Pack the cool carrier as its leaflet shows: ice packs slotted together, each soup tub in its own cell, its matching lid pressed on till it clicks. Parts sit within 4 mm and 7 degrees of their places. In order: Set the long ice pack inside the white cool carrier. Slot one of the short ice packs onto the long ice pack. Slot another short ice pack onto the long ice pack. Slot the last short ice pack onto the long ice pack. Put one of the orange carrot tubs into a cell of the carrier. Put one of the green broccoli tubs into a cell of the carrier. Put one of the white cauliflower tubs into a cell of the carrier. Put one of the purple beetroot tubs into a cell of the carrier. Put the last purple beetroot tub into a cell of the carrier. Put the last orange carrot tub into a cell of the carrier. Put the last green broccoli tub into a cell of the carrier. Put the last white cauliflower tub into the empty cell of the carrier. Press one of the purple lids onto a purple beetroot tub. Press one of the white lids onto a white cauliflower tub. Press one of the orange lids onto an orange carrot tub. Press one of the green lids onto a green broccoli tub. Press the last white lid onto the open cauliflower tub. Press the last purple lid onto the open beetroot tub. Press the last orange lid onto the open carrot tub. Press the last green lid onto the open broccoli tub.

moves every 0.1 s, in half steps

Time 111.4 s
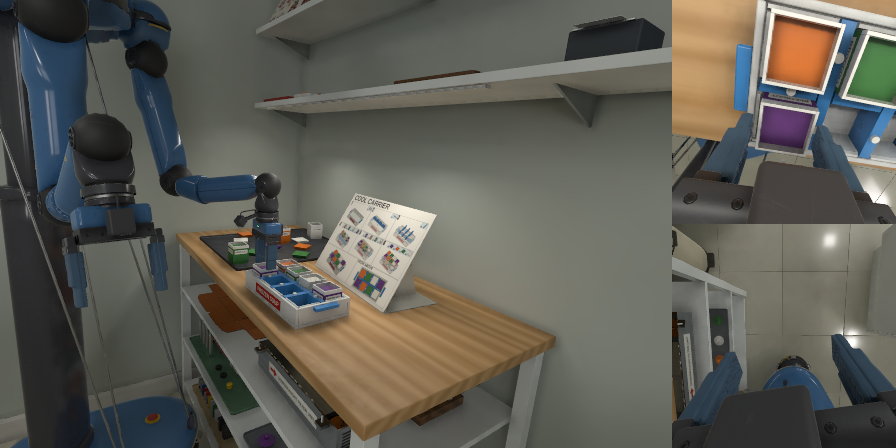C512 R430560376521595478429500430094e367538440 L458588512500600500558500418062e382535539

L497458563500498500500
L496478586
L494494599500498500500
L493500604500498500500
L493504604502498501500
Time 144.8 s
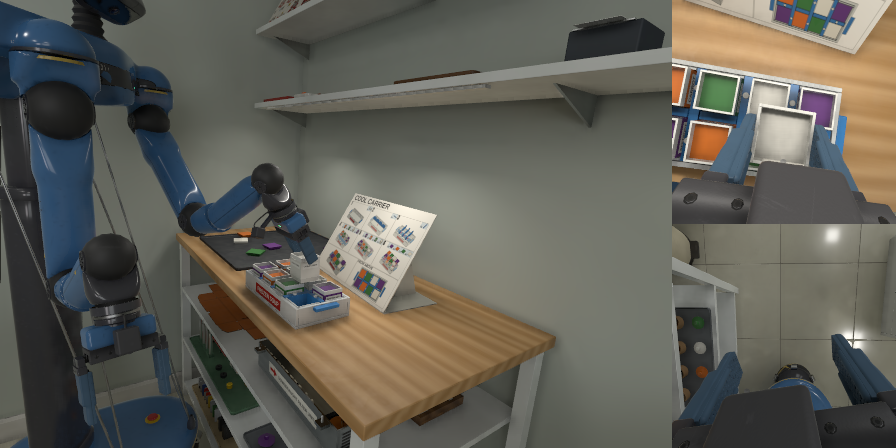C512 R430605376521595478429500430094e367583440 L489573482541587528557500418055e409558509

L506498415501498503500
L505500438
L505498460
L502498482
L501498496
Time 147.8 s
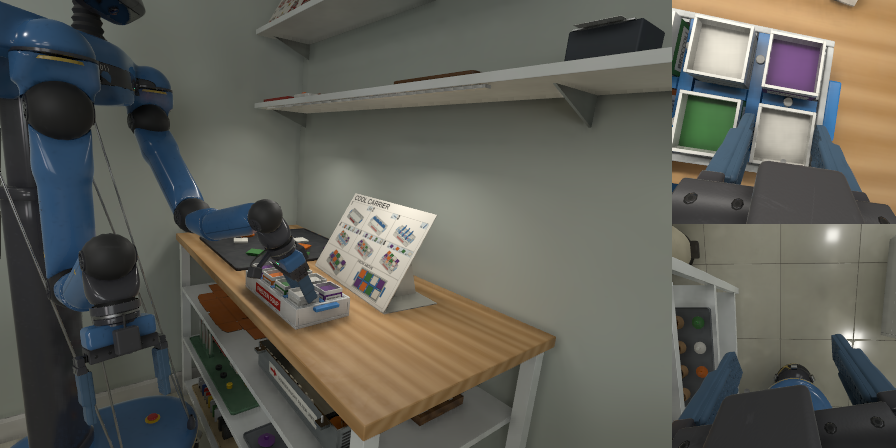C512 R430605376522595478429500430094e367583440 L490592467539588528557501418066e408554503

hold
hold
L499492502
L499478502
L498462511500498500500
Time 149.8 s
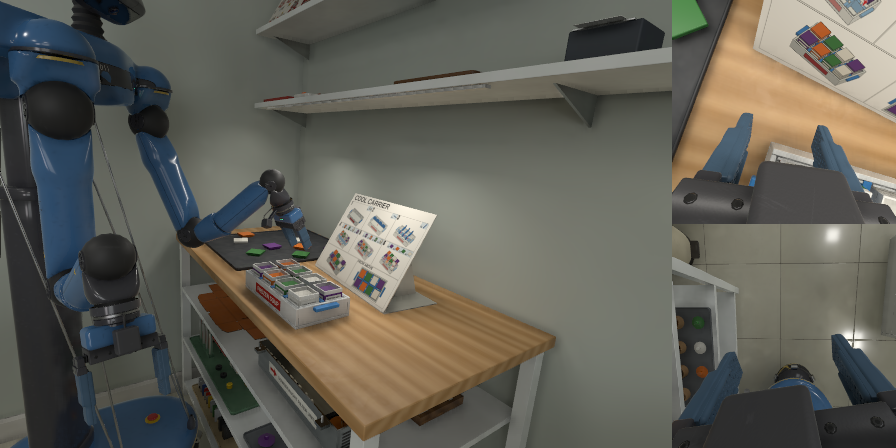C512 R430605376522595478429500430094e367583440 L481582545538589526569492428062e394576541

L502500609498492506500
L507500608500492507500
L512502604499494509500
L518502603498494511500
L525500603498494511500
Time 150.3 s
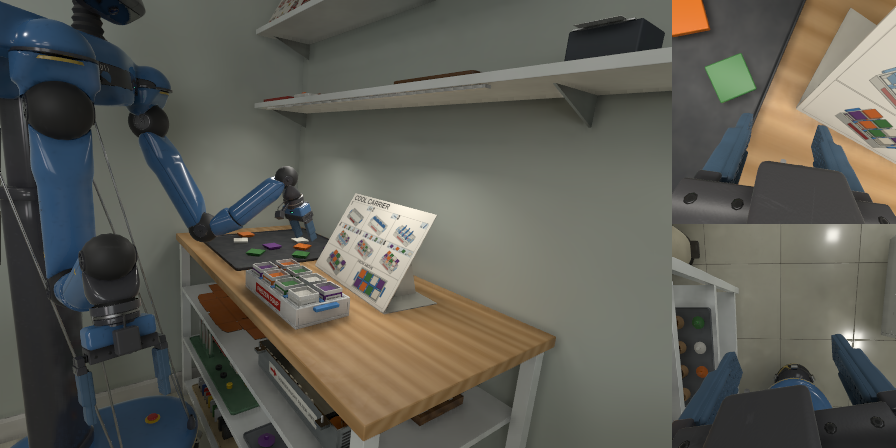C512 R430605376522595478429500430094e367583440 L483582572530592526573495432062e400573552

L532500600495494511500
L538500598495492511500
L545500595496492509500
L549500593497494505500
L552500592496494502500
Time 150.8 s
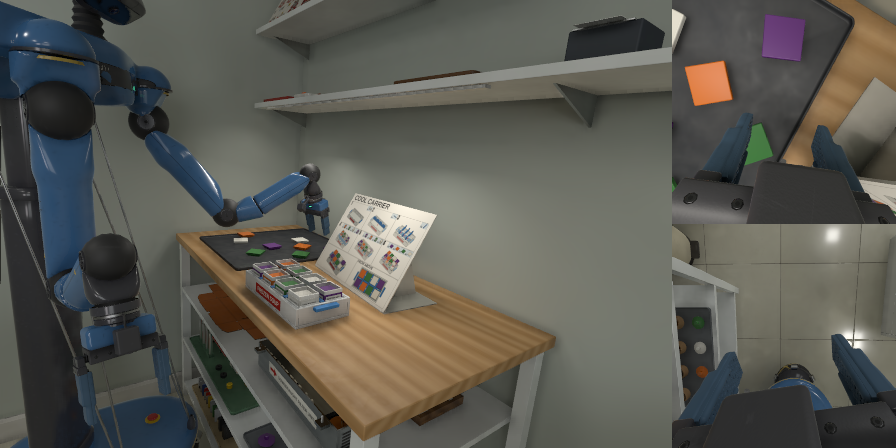C512 R430605376522595478429500430094e367583440 L495583602518595524578500438062e415561566

L553504590497494501500
L553512590497494501500
L544526578497496501500
L531548552500496500500
L517560526500496500500
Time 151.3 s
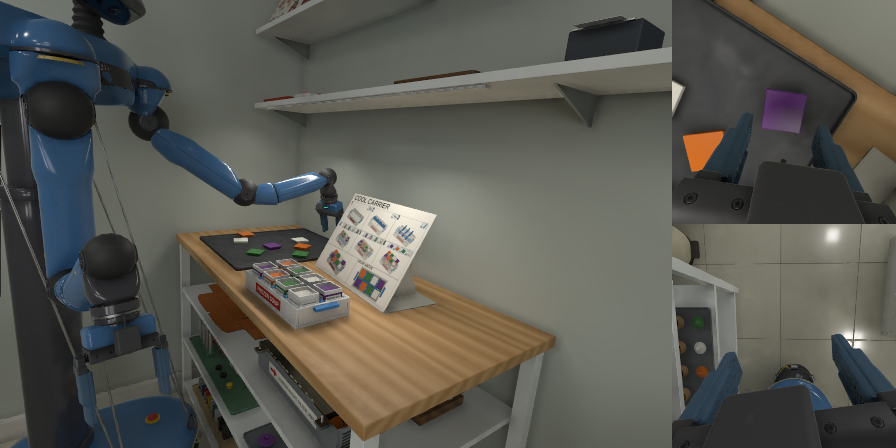C512 R430605376522595478429500430094e367583440 L507590623515597521581500442062e426545578

L507552507
L504534498
L501516496
hold
hold
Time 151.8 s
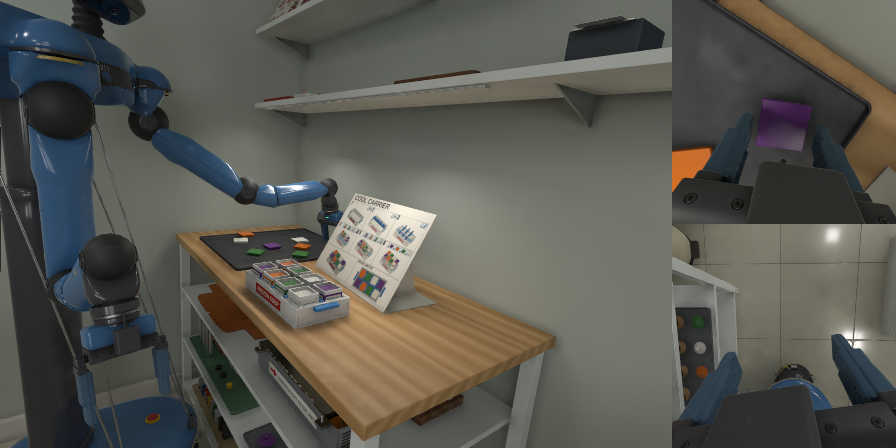C512 R430605376521595478429500430094e367583440 L508598624515597521582500443062e426545579

hold
L501516498500498500513
L501532498
L501536498
L500530500
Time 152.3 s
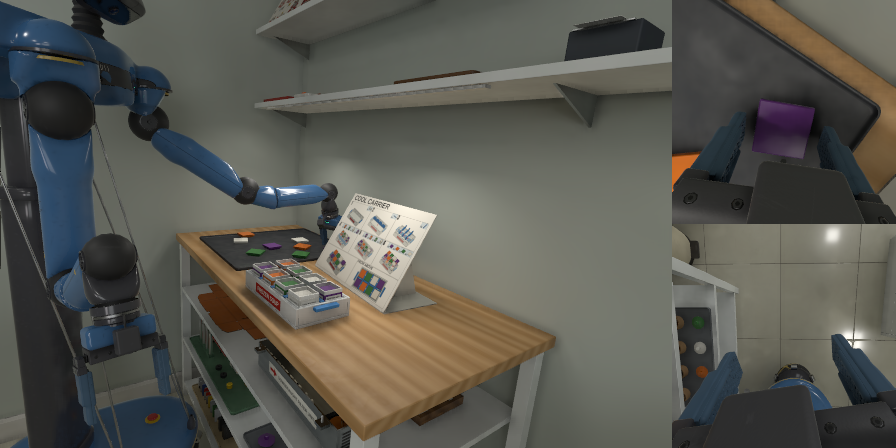C512 R430605376521595478429500430094e367583440 L508603624515597522582500443075e427544578

L500516500
hold
hold
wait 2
L500500500497500501460
L500500500497500501460
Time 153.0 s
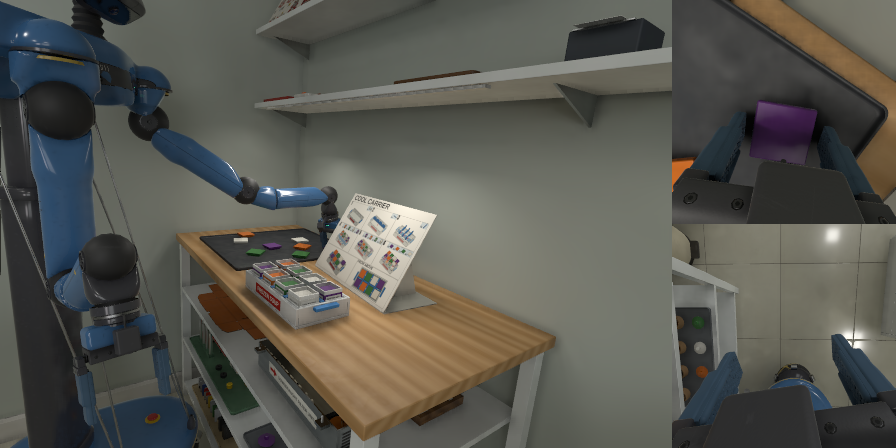C512 R430605376521595478429500430094e367583440 L508606624515597521582500443075e427544579

L499498502500500500460
L500498500500500500460
L500500500500500500460
L500500500500500500490
L500490500500500500490
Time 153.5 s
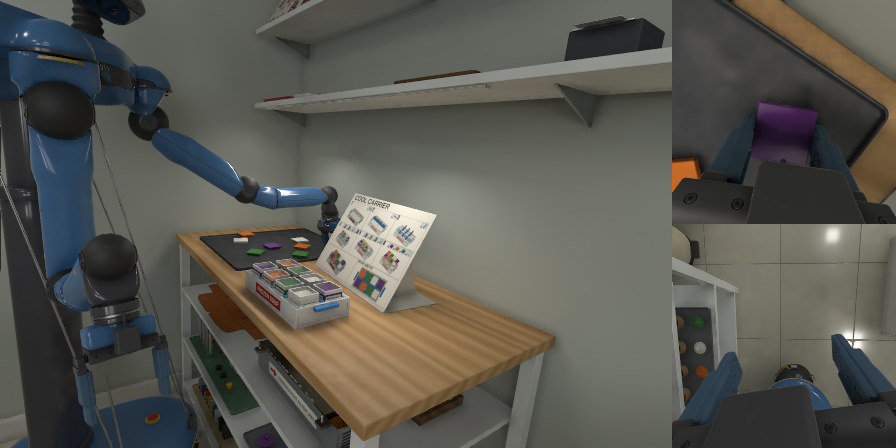C512 R430605376521595478429500430094e367583440 L508605624514597521582500443057e427544579

L500470500500500500490
L499446497501502498500
L496426495500504500500
L487418479500504500500
L471422454500504500500
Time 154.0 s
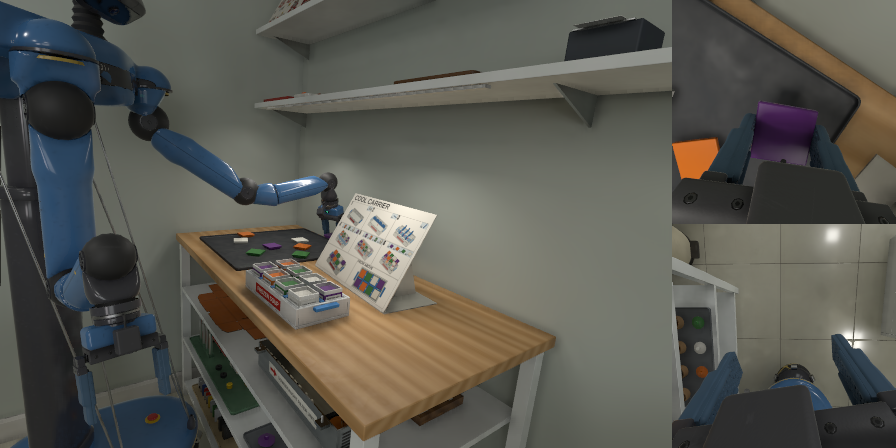C512 R430605376521595478429500430094e367583440 L507590622516597521581499441057e426546578

L455444431501506503500
L445468417501506503500
L441486408501506498500
L441496408502506494500
L444502407502506489500
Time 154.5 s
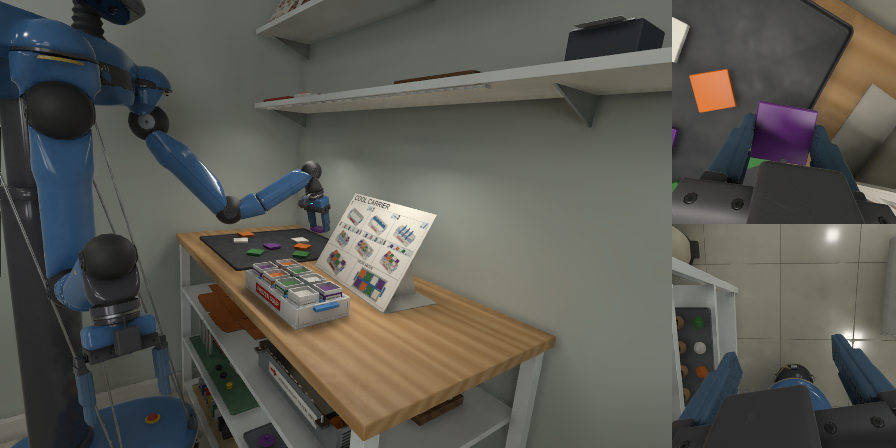C512 R430605376521595478429500430094e367583440 L493581600520596521577498437057e414562566

L449504403504506486500
L460504398504506486500
L469504395502506487500
L478504392499508490500
L488504389497508493500
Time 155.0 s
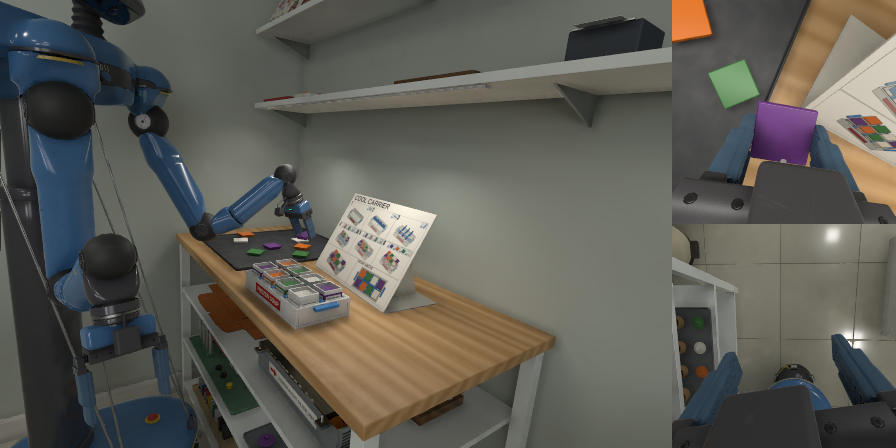C512 R430605376521595478429500430094e367583440 L482581572533592522572490432057e398574552

L498504388496508495500
L506504386497508498500
L514504389496508499500
L520502391494508501500
L526502392495506504500
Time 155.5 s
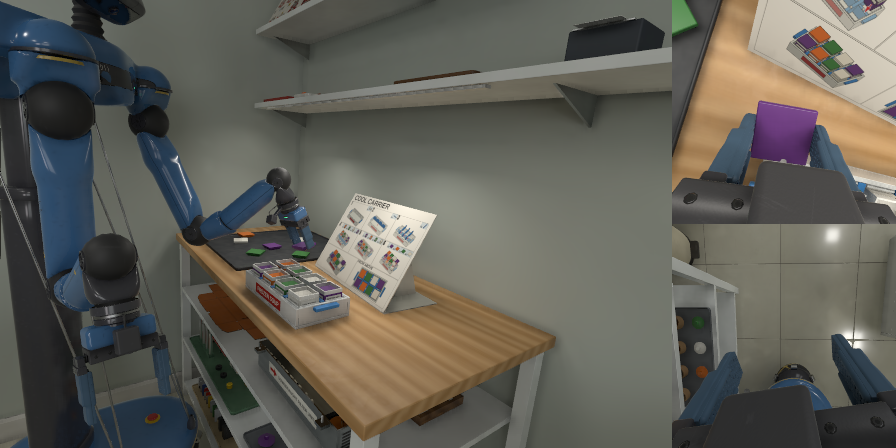C512 R430605376521595478429500430094e367583440 L483582544536592517568487427057e398574542

L532504394498506506500
L534504395499508509500
L534502395499508512500
L536502396501508513500
L536502396502508516500
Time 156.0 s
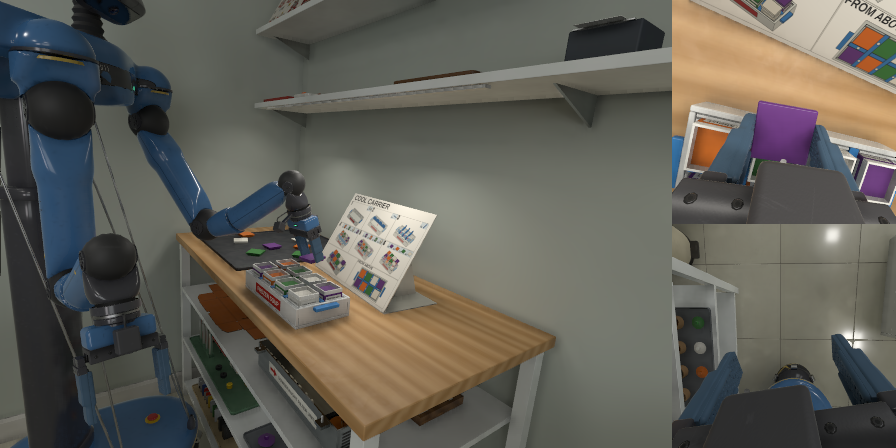C512 R430605376521595478429500430094e367583440 L493584512528595515563494423057e410565528

L533502397503506514500
L534500398502506508500
L534500402499506504500
L532500413499506502500
L526500428
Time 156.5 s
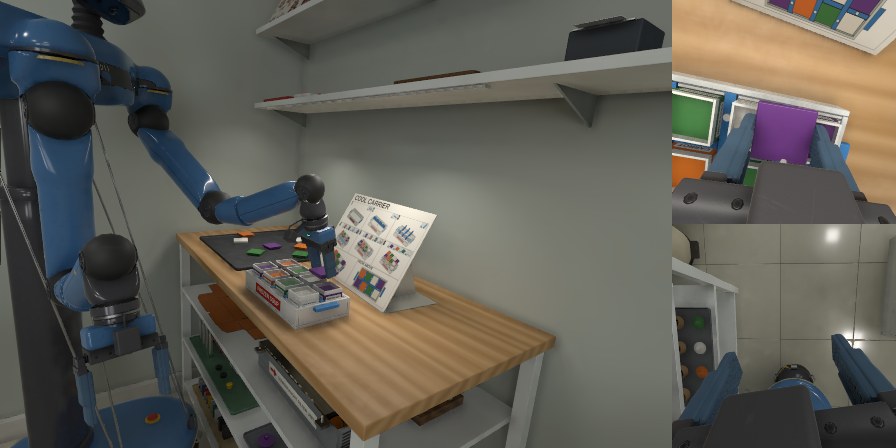C512 R430605376521595478429500430094e367583440 L502584485521597516559501419057e422548513

L520500448498504499500
L513500470
L505500489
hold
hold
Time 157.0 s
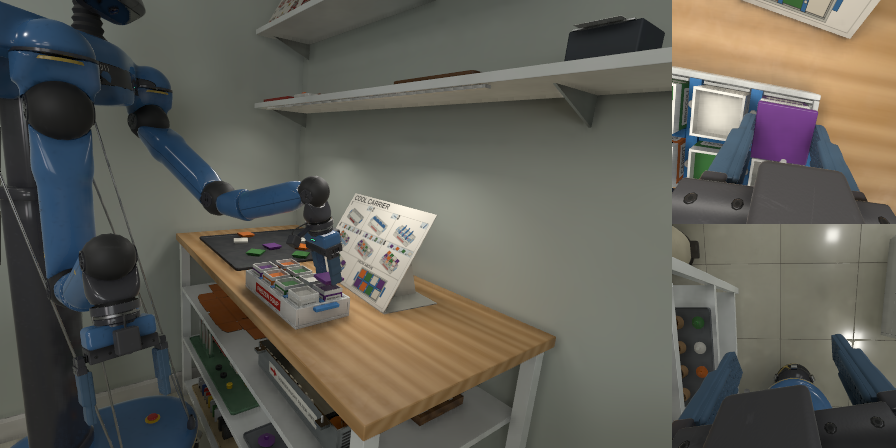C512 R430605376521595478429500430094e367583440 L505584477521597515558500418057e424542509

L499510502
L496522502
L498526503
L500524500
L500522500
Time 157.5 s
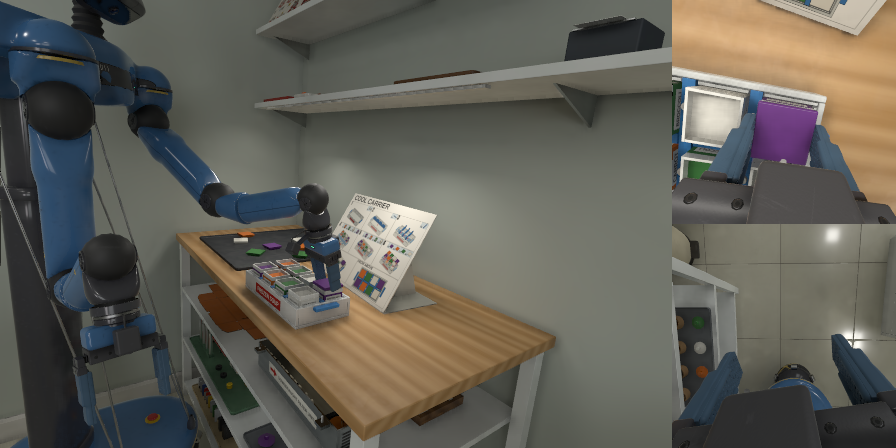C512 R430605376521595478429500430094e367583440 L504589477521597515558500419057e424543509

L499522502
L499526502
L499528502
hold
L499524502
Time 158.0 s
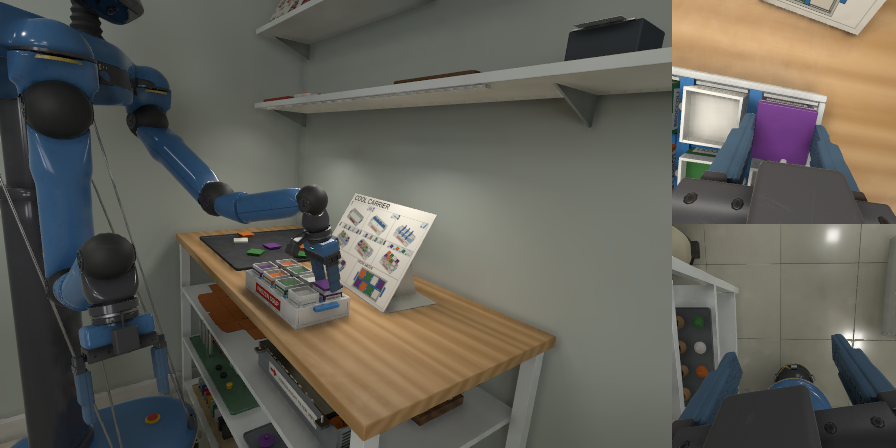C512 R429604376522595478429500430094e367583440 L504589477522596515558499419057e424543509

L499514502
L499504502
L499500502
L499498502
hold
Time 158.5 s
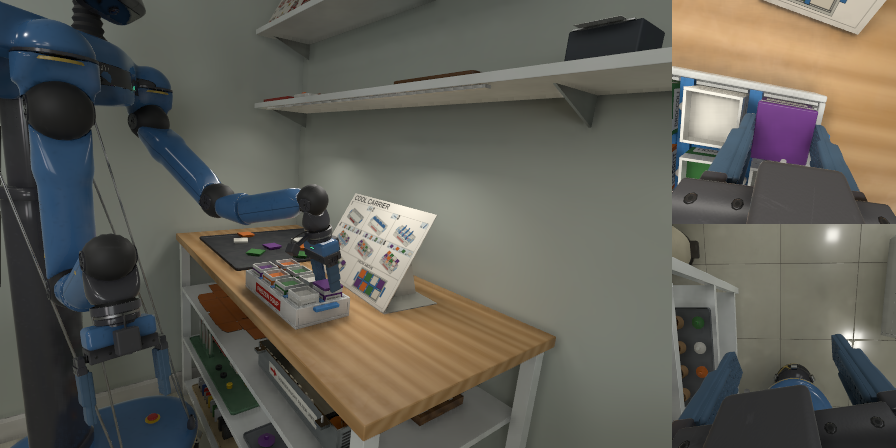C512 R430605376521595478429500430094e367583440 L504589477521597515558500418057e424543509

hold
L500498500
L500498500500498500510
L500498500500498500507
hold
hold
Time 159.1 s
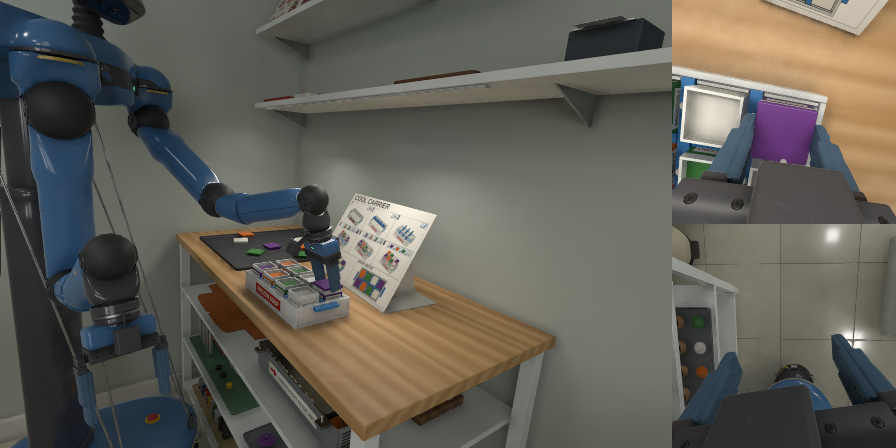C512 R430605376521595478429500430094e367583440 L504589477521597515559500419057e424543509

hold
hold
hold
L500490500
L500472500
L497454512
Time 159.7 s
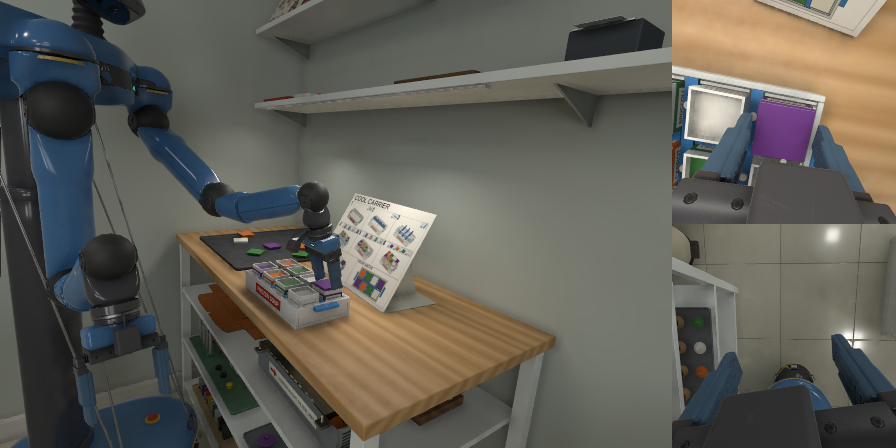C512 R430605376521595478429500430094e367583440 L504586477521597515559500419064e424542509

L493444532499500502500
L488452557497500501500
L485472584496500499500
L483490602496500495500
L483500604495500489500
